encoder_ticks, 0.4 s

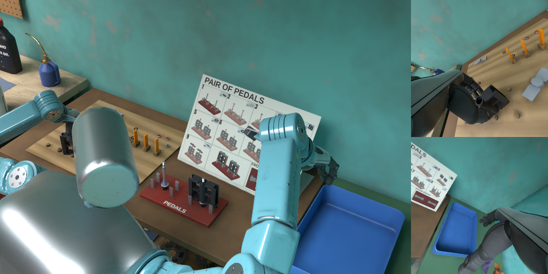R joints 26 134 26 106 120 -80 44, 422 -340 361, 0 0 -100, 97 -26 0, 96, tips 15 -12 123, 21 106 124, 4 106 125. L joints 142 108 -111 131 60 -89 55, 402 499 82, 0 0 -100, -82 -58 0, 40, tips 15 -19 125, 21 -75 125, 4 -74 125. Torso joints 189. Base. Camera -293 -671 1067, 61 52 -60, 66 -75 1
2342,3575,2341,3259,3410,1143,2554,96,15,-12,123,21,106,124,4,106,125,3658,3278,788,3536,2732,1038,2677,40,15,-19,125,21,-75,125,4,-74,125,189,0,0,2048

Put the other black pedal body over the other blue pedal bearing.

2342,3575,2340,3259,3410,1143,2554,96,15,-12,123,21,106,124,4,106,125,3654,3281,785,3537,2727,1044,2679,34,15,-26,125,21,-70,125,4,-69,125,189,0,0,2048
